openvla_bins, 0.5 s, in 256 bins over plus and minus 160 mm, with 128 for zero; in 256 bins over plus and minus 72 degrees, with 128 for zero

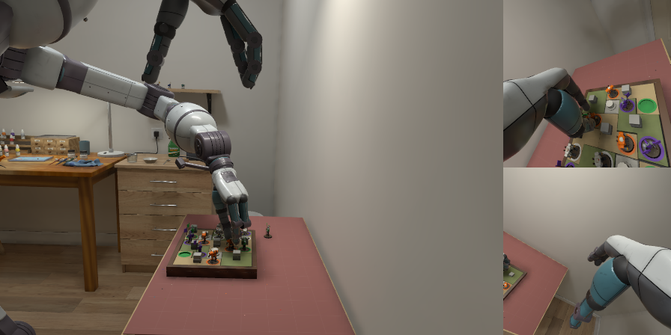R -76 -137 513, -3 98 19, 100 3 1, 119, tips 21 -14 152, 30 130 154, 6 130 155. L -49 169 882, 7 99 10, -54 -5 84, 8, tips 21 -38 153, 23 -79 155, 9 -54 93. Base. Camera 1181, 3 -98 -19

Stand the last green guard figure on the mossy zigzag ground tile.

128 128 128 128 128 128 255 128 128 128 128 128 128 128 128 128 137 104 128 128 128 128 18 128 128 128 128 128 128 128 128 128 128 128 128
